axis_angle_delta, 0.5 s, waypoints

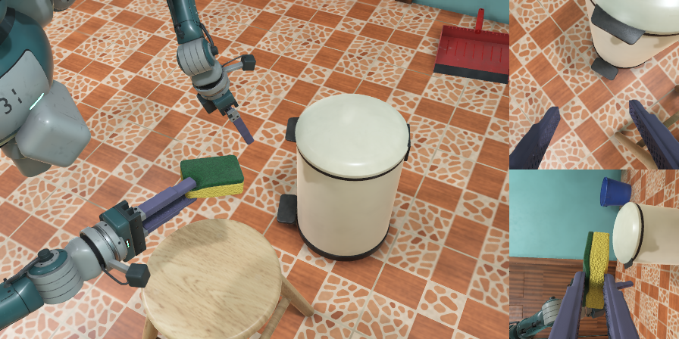R 292 101 553, 26 95 -16, -4 -15 -99, 20. L 195 392 392, 14 26 -95, 84 -55 -3, 80. Camera 664 -245 1183, -36 53 -77, 87 49 -7

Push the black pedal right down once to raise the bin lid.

right position: 0.0 2.8 2.7; rotation: -0.69 0.22 -0.69 3.9; gripper: 1.9
left position: 0.8 3.9 -11.9; rotation: 0.90 -0.36 0.24 12.6
